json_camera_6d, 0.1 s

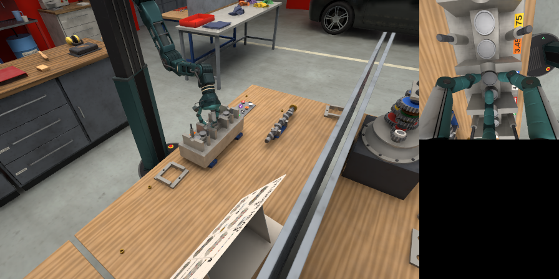R 4 -78 1092, 3 79 61, -32 -57 76, 39, tips 0 -28 151, 24 14 152, -24 14 152. Base. Camera 799, -6 -76 -65
{"arm": {"position": [0.004, -0.078, 1.092], "rotation": [-0.945, 0.222, -0.239, -0.324, -0.567, 0.757], "gripper": 0.039, "thumb": [0.000, -0.028, 0.151], "index": [0.024, 0.014, 0.152], "middle": [-0.024, 0.014, 0.152]}, "base": [0.000, 0.000, 0.000]}

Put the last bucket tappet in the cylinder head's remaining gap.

{"arm": {"position": [0.004, -0.080, 1.089], "rotation": [-0.946, 0.220, -0.238, -0.323, -0.567, 0.758], "gripper": 0.043, "thumb": [0.000, -0.033, 0.153], "index": [0.024, 0.014, 0.152], "middle": [-0.025, 0.014, 0.152]}, "base": [0.000, 0.000, 0.000]}
